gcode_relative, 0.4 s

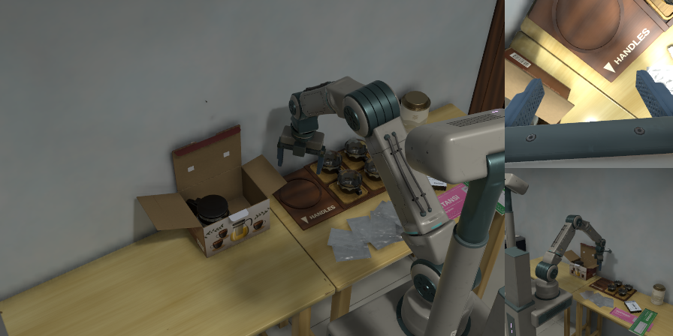R 627 1 928, 5 3 -100, -70 -71 -6, 100. Base. Camera -489 733 2214, 64 -33 -70, -49 -87 -3

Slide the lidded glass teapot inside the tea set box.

G91 G1 X6.8 Y79.7 Z2.5 A0.5 B-0.5 C-22.7 S99.7
